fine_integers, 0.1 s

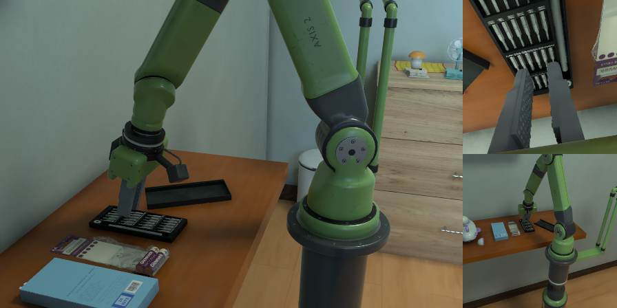R 349 81 23, 30 -1 -95, 4 100 0, 17. Camera -24 702 431, 26 -88 -39, -96 -28 -1
34905,8114,2295,499,28394,-72,1720

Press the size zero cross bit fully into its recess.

33118,8097,4884,501,28393,-69,5061
